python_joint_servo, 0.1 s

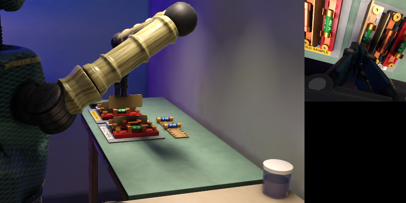R joints 128 30 59 109 -62 -71 106, 672 -45 155, 2 0 -100, -63 -77 -1, 2. Torso joints 563. Base. Camera -834 -1153 621, 82 51 -26, 54 -84 3
arm.servo_j([2.231, 0.518, 1.029, 1.910, -1.090, -1.244, 1.845])
arm.gripper.move(0.002)
torso.move(0.563)
base.move(0.000, 0.000, 0.000)

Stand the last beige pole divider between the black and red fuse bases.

arm.servo_j([2.272, 0.622, 0.995, 2.023, -1.114, -1.250, 1.849])
arm.gripper.move(0.000)
